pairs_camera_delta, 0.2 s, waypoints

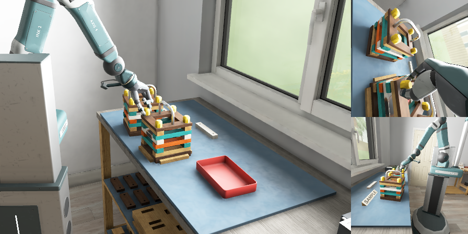R -115 -26 1456, 30 93 19, 49 -32 81, 14, tips 15 26 125, 15 67 126, 6 43 73. Base. Camera 714, 3 -92 -38

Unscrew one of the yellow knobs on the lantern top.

position x=+0 y=+0 z=+1 rotation rx=-0.1 ry=-0.4 rz=-0.4 grip=+6 thumb thumb_x=+0 thumb_y=-4 thumb_z=+0 index index_x=+0 index_y=+3 index_z=-1 middle middle_x=+0 middle_y=+0 middle_z=+0 | base forward=+0 left=+0 turn_left=+0.0
